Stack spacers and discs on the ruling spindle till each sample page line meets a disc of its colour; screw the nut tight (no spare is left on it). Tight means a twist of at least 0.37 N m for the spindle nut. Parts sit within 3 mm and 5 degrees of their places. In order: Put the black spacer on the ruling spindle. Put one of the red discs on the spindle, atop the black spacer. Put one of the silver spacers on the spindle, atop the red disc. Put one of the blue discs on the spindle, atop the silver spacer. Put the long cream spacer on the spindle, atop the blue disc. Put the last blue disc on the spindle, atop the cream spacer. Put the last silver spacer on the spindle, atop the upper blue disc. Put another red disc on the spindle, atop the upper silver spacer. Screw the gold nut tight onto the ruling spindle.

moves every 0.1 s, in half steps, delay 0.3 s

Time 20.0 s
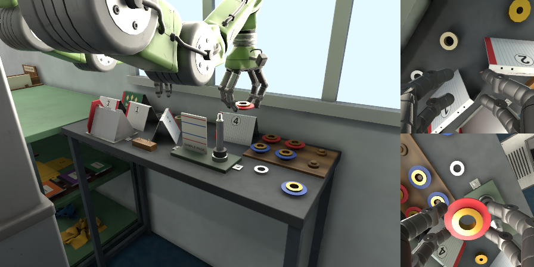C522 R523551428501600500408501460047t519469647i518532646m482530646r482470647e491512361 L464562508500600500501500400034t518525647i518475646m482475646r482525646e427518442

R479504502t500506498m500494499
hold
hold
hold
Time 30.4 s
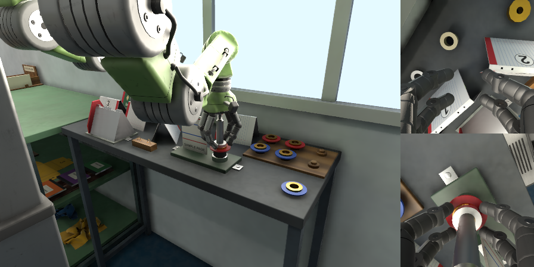C522 R513580429500600500408500460033t519475647i518525647m482525647r482475647e487527357 L464562508500600500501500400034t518525647i518475646m482475646r482525646e427518442

R501480497
R499460498t500496500i500504500m500504500r500496500
R499434498t500491500i500509500m500509500r500491500
R501418497t500488500i500512500m500512500r500488500
R502414499
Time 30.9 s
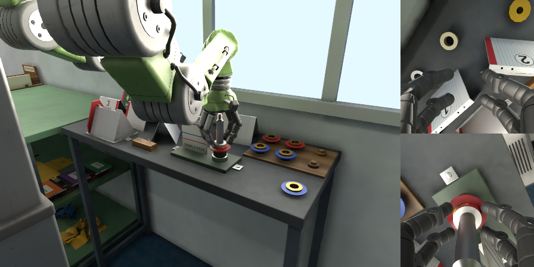C522 R513577429500600500408500460034t519475647i518525647m482525647r482475647e487525357 L464562508500600500501500400034t518525647i518475646m482475646r482525646e427518442

R511422498500498500500
R532438498500492500500
R557456499500486500500
R581470499500480500500
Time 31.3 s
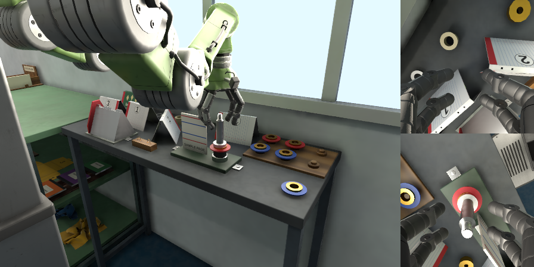C522 R513560429500600501408500460057t519463647i518536647m482536647r482464647e488517359 L464562508500600500501500400034t518525647i518475646m482475646r482525646e427518442

R595484500500478500500
R600506499499476498500
R597530498499476498500
R590548498501476497500
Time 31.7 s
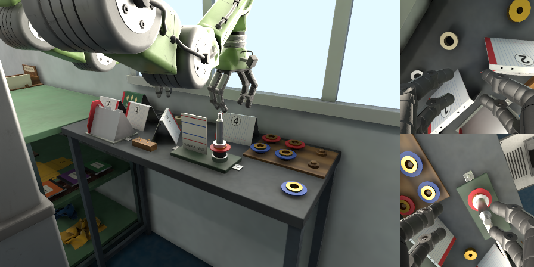C522 R530551430499600501415500448059t519463647i518537647m482537647r482463647e494511365 L464562508500600500501500400034t518525647i518475646m482475646r482525646e427518442

R584560497501476497500
R575570498502476499500
R564578499502478499500e532516515
R549584499502478496500
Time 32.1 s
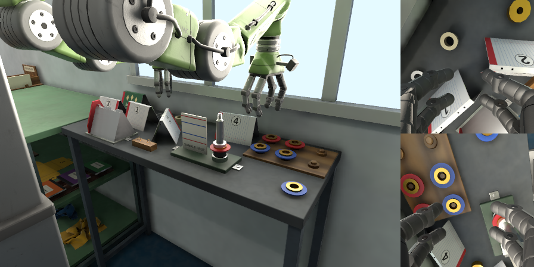C522 R547559430499600500424499435059t519463647i518537647m482537647r482463647e503512370 L464562508500600500501500400034t518525647i518475646m482475646r482525646e427518442

R533578500502480496500
R514558500502486499500
R502534499502492499500
R496516498
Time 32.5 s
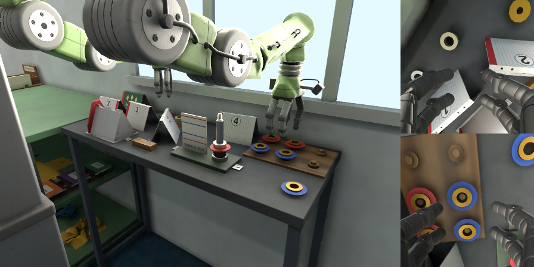C522 R560576429499600499436499423059t519463647i518537647m482537647r482463647e509516373 L464562508500600500501500400034t518525647i518475646m482475646r482525646e427518442

hold
hold
hold
R500510500
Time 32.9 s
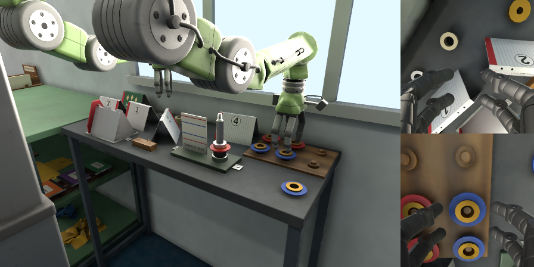C522 R561582430500600500440500420059t519463647i518537647m482537647r482463647e509518373 L464562508500600500501500400034t518525647i518475646m482475646r482525646e427518442

R500522500
R499528498
R499530498t500503500i500497500m500497500r500503500
R498528497t500505500i500495500m500495500r500505500
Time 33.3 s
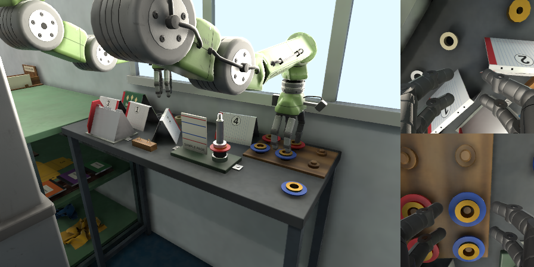C522 R561585430500600500440500420059t519463647i518537647m482537647r482463647e509518373 L464562508500600500501500400034t518525647i518475646m482475646r482525646e427518442

R498520497t500505500m500495500
R499508498t500506500i500494500m500495500r500505500
Rt500506500i500494500m500494500r500505500
Rt500501500i500499500m500499500r500505500
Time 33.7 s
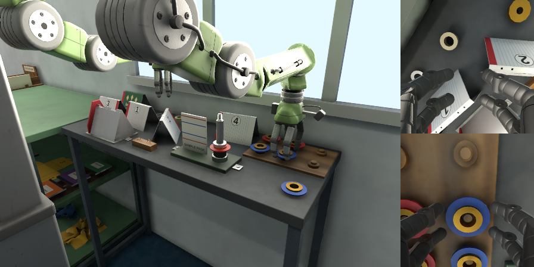C522 R561590430500600500440500420052t519466647i518535647m482534647r482466647e509520373 L464562508500600500501500400034t518525647i518475646m482475646r482525646e427518442

Rt500503499i500495499m500495499r500504499
R499500498t500507498i500490497m500490497r500509498
Rr500508498
hold
